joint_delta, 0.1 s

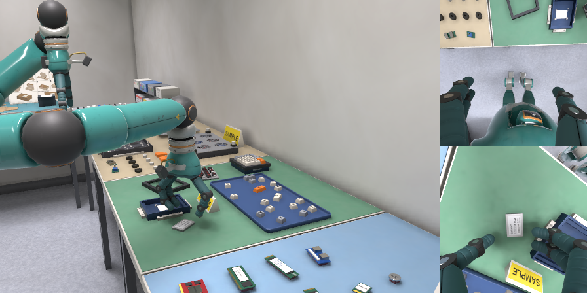R joints 115 62 -79 77 97 -88 -88, 617 -227 40, 0 0 -100, -63 78 0, 57, tips 0 -39 139, 12 35 135, -12 35 135. L joints 151 61 -74 111 -51 99 -2, 365 69 266, 0 0 -100, 0 -100 0, 126, tips 0 75 145, 12 -74 147, -12 -74 147. Torso joints 347. Base. Camera 431 -1042 417, 31 91 -26, 94 -33 -3

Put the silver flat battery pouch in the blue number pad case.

R500500500500500500500495t500505498i500498499m500498499
